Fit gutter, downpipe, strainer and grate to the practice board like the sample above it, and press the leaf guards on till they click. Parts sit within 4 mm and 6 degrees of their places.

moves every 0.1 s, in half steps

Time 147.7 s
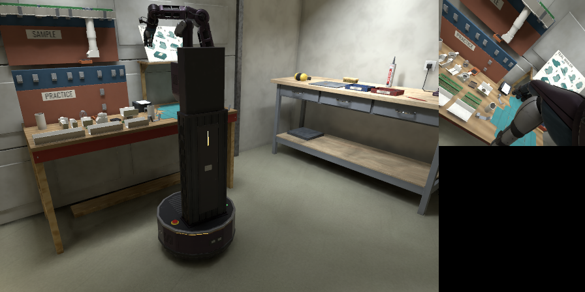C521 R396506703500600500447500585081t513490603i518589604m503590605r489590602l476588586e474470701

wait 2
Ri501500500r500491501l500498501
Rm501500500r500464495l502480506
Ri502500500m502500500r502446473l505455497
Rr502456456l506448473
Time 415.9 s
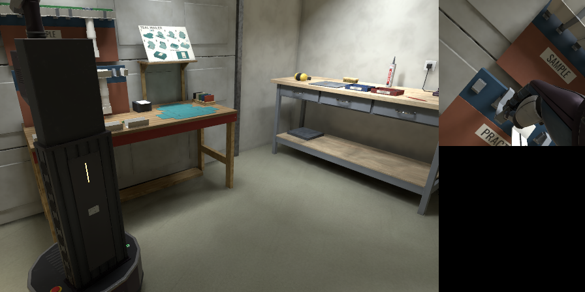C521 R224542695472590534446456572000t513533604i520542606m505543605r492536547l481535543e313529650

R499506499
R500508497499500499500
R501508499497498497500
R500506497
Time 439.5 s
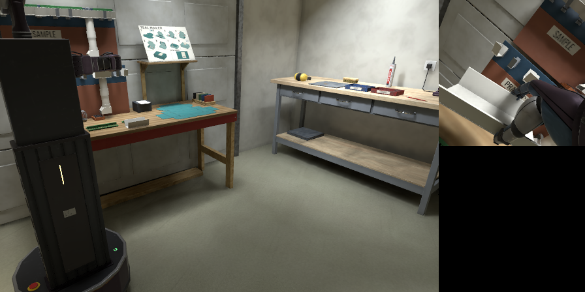C521 R264565676477596518437471572071t512500605i520585606m505582606r491536547l482535543e357528653

Rt502529500i497475502m501476497 B537525429
B536525432
B533523437
B527519447
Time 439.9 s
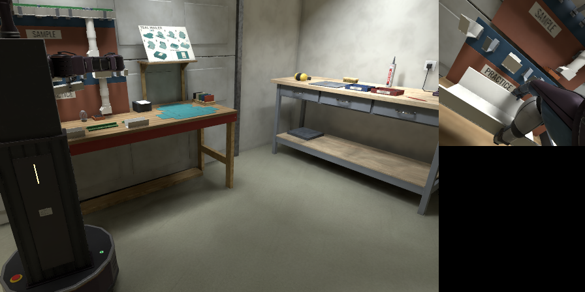C521 R275566690481596522453471584071t512500605i519585606m505582606r491536547l482535543e362528648

B520515460
B513510474
B506504488
hold
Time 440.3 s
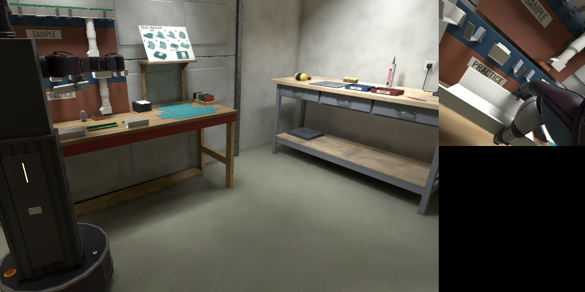C521 R281566695483596524461471587071t512500605i519585606m505582606r491536547l482535543e364528646

hold
hold
hold
hold
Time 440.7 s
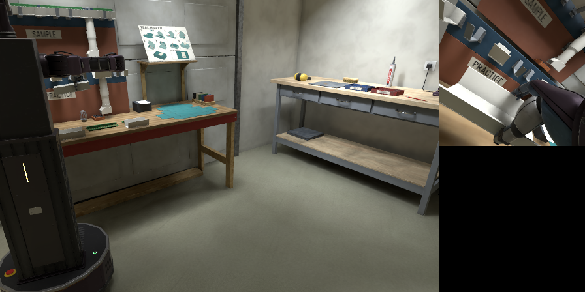C521 R281565694483596524460471587071t512500605i519585606m505582606r491536547l482535543e364528646

Rt501528500i499475502
hold
hold
R480478495500498500500
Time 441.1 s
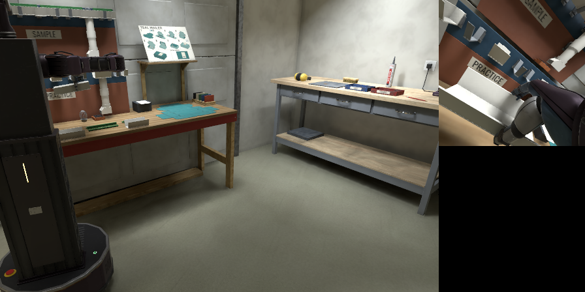C521 R281565694483596524460471587071t511499605i520584606m505581606r491536547l482535543e364528646

R463456494500494500500
R444436493501492501500
R433428494501492501500
R426428496501490501500
